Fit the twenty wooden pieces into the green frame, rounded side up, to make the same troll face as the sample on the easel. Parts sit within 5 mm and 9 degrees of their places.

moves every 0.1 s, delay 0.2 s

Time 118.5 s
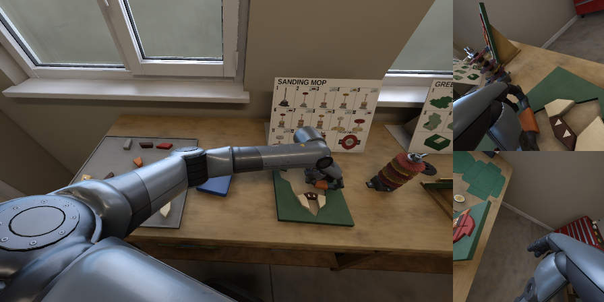C548 R676539277476597497585520451096t517487622i529606623m506607625r482607621e616509221 L585643335498600500402498518022t516480608i526428609m506455564r486457557e477588318 E522548

L499505500
L500505500
L501506501
L501504501
L501502501
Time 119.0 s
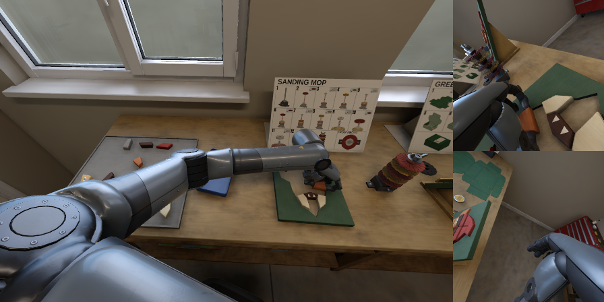C548 R676539277476597497585520451096t517487622i529606623m506607625r482607621e616509221 L585646335498600500402498518022t516480608i526428609m506455564r486457557e477589317 E522548

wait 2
Lt501497499
L500502500t500499500i500502500
Lt500501500i500499500
hold
L500499500t500502499i500498500
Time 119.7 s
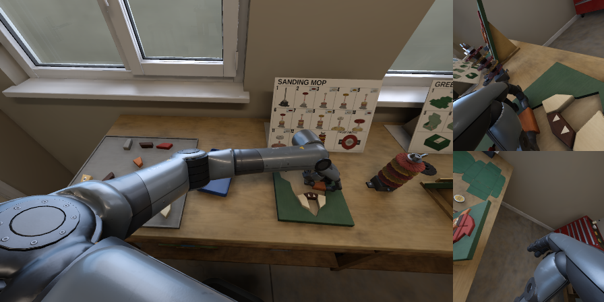C548 R676539277476597497585520451096t517487622i529606623m506607625r482607621e616509221 L585646336498600500402498518022t516481608i526428609m506455564r486457557e478589317 E522548

L500495500t500502500i500497501
L499484500t500505501i500494501e496492506
L495475501500498500500t501504501m500501505r500501504
L484471504500495500500t501502500i500497500m500500506r500501505
L471473508499491500500m500500506r500501505
